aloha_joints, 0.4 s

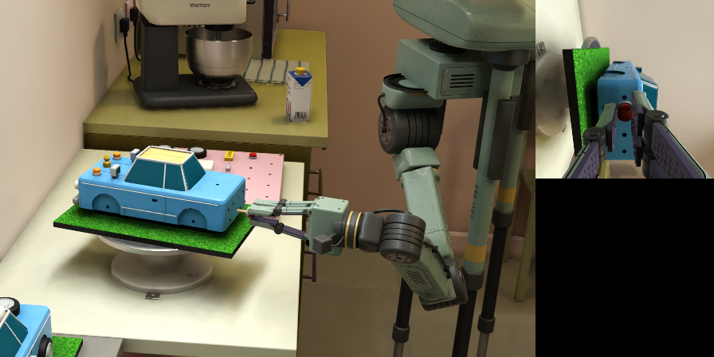R joints -88 45 32 97 -110 -79 136, 664 339 1016, 83 -55 0, 0 0 100, 13. Torso joints 612. Base. Camera 1088 1668 1662, -29 -88 -38, -96 29 5
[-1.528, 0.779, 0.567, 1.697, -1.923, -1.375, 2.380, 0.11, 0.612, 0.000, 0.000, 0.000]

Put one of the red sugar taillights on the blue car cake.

[-1.508, 0.778, 0.570, 1.701, -1.909, -1.357, 2.375, 0.00, 0.612, 0.000, 0.000, 0.000]
